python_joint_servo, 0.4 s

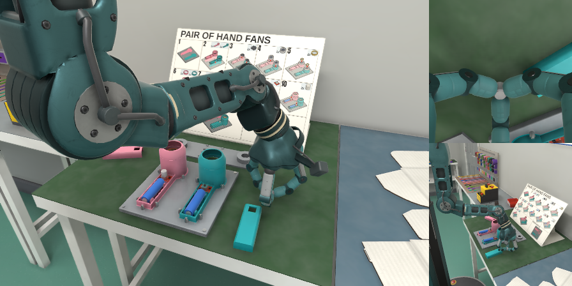R joints -7 -10 93 -32 -57 -126, 369 -16 25, -1 -1 -100, -81 59 0, 8, tips 0 -13 135, 10 6 135, -10 6 135. Torso joints 808. Base. Camera -22 -267 422, 59 62 -51, 72 -69 0
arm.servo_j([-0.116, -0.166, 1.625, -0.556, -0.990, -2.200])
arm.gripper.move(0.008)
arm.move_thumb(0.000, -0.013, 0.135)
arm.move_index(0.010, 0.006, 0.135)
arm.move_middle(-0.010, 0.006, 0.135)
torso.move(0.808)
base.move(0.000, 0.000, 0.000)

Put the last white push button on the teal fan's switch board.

arm.servo_j([-0.506, -0.302, 1.909, -0.609, -1.328, -2.003])
arm.gripper.move(0.000)
arm.move_thumb(0.000, -0.008, 0.132)
arm.move_index(0.001, 0.001, 0.129)
arm.move_middle(-0.002, 0.001, 0.129)
